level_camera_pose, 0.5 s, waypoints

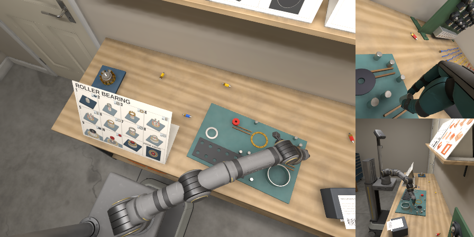R 415 907 177, 0 100 0, 100 0 5, 3, tips 13 27 105, 13 49 106, 6 36 55. Base. Camera 1871, -5 93 36, 100 5 0
R604727294500600500600500505003t500500500i500500500m500500500 B500500500

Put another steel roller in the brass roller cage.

R575710312500600500600500505000t501508498i502492497
